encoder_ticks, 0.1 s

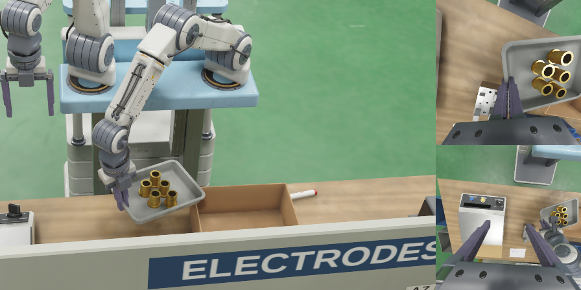R joints 27 -1 107 0 73 -27, 565 -332 408, 0 0 -100, 0 100 0, 80. L joints -43 48 85 -4 55 69, 638 -127 156, -6 13 -99, -40 91 14, 2. Torso joints 791. Camera 1872 -247 1485, -72 20 -67, 18 98 10
2360,2040,3270,2048,2882,1736,80,1562,2590,3011,2004,2678,2833,2,791

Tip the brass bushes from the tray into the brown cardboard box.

2360,2039,3271,2048,2881,1736,80,1645,2519,3098,1989,2639,2669,0,792
